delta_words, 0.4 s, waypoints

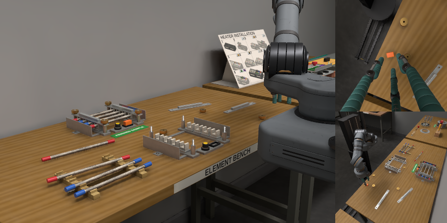R 430 403 1477, -2 99 -13, -90 -7 -42, 46. Base. Camera 487, 0 29 96, 100 1 0

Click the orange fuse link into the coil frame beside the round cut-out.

R right 3 down 63 away 2 tipaway 1 cw 1 B500500500
